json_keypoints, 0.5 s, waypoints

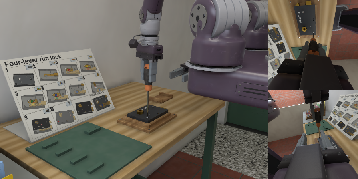R 309 -117 179, 17 98 -11, 99 -17 3, 50. L 364 14 191, 0 0 -100, -97 25 0, 32. Base. Camera -158 789 424, 58 -76 -29, -79 -61 1
{"right": {"points": [288.3, -234.9, 192.5, 274.3, -111.5, 178.2, 343.3, -123.3, 180.3]}, "left": {"points": [364.0, 13.2, 310.8, 338.5, 20.0, 190.9, 388.9, 7.0, 190.7]}, "base": [0.0, 0.0, 0.000]}

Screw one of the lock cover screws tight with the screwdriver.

{"right": {"points": [288.4, -235.0, 192.3, 274.4, -111.6, 178.1, 343.4, -123.4, 180.2]}, "left": {"points": [363.8, 12.9, 310.4, 349.4, -3.9, 190.4, 377.1, 30.1, 190.3]}, "base": [-0.2, 0.1, 0.000]}
